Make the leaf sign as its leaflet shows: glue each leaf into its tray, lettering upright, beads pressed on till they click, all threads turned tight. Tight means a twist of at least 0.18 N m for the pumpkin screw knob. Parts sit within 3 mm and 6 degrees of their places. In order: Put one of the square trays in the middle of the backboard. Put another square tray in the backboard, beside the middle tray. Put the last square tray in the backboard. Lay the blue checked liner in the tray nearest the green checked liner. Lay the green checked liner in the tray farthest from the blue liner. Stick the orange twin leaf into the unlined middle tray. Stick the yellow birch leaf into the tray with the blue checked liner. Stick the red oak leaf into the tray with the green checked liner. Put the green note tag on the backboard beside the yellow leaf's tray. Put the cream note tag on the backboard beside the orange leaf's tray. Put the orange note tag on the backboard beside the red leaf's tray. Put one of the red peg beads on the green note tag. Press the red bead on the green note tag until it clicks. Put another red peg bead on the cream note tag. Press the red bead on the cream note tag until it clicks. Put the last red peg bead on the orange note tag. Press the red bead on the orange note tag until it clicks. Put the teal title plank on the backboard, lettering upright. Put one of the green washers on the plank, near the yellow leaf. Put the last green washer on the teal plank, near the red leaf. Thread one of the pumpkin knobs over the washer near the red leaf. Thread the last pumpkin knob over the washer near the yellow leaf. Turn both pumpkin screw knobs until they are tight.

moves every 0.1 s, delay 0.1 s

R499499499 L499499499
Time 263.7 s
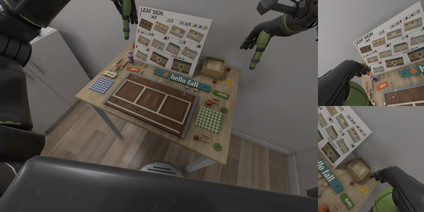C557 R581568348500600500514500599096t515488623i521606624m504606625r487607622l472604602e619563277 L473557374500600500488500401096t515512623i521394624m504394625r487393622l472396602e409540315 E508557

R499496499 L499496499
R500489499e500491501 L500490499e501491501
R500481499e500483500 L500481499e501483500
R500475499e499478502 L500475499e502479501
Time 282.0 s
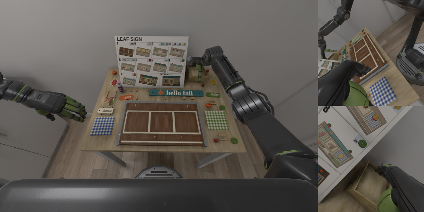C556 R561633403506600500494500600096t515471613i521622614m504623615r487623611l471619591e577588305 L410607307500600500400500500096t515512623i521394624m504394625r487393622l472396602e367550239 E500556

hold
hold
R501500499
B501500500
B509498500
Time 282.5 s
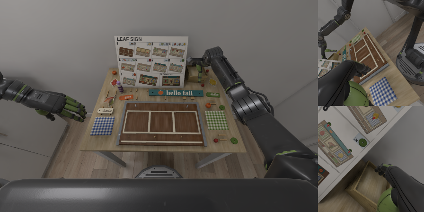C556 R561634404506600500494500600096t515471613i521622614m504623615r487623611l471619591e577588305 L409607307500600500400500500096t515512623i521394624m504394625r487393622l472396602e366550239 E500556

B522494500
B531492500
L503500506499500501500 B532492500
B525493500
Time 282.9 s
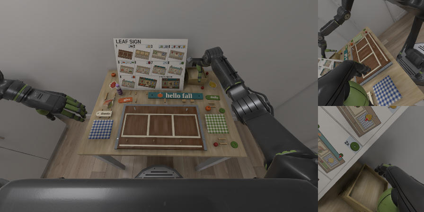C556 R561633404506600500494500600096t515471613i521622614m504623615r487623611l471619591e578588308 L410607307500600500400500500096t515512623i521394624m504394625r487393622l472396602e367551242 E500556

B512496500
hold
hold
hold
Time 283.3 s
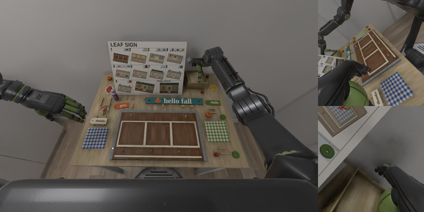C556 R561633402506600500494500600096t515471613i521622614m504623615r487623611l471619591e578589303 L409606305500600500400500500096t515512623i521394624m504394625r487393622l472396602e366550236 E500556

hold
hold
hold
hold
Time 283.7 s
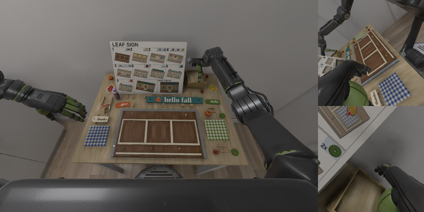C556 R561634404506600500494500600096t515471613i521622614m504623615r487623611l471619591e577588305 L409607307500600500400500500096t515512623i521394624m504394625r487393622l472396602e366551239 E500556

hold
hold
R502507498 L501499499
R504515499501500500500
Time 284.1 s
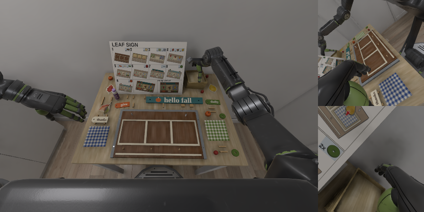C556 R561634404506600500494500600096t515471613i521622614m504623615r487623611l471619591e577589305 L409607307500600500400500500096t515512623i521394624m504394625r487393622l472396602e366550239 E500556

R503516499
R502511499
R501505498
hold
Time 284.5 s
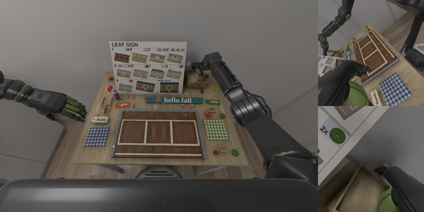C556 R562640403507600501494499600096t515471613i521622614m504623615r487623611l471619591e576590304 L409607307500600500400500500096t515512623i521394624m504394625r487393622l472396602e366551239 E500556

hold
hold
hold
hold
R501499500
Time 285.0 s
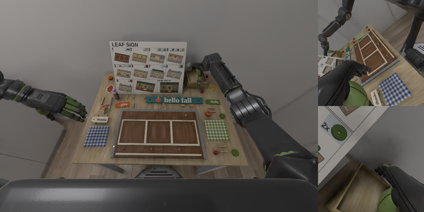C556 R562640403507600501494499600096t515471613i521622614m504623615r487623611l471619591e577590304 L409607307500600500400500500096t515512623i521394624m504394625r487393622l472396602e366551239 E500556

R502499500
hold
hold
Rt500503502i500494505m500494505r500494505l501495504
Rt500509506i500488508m500488508r500488508l501490509
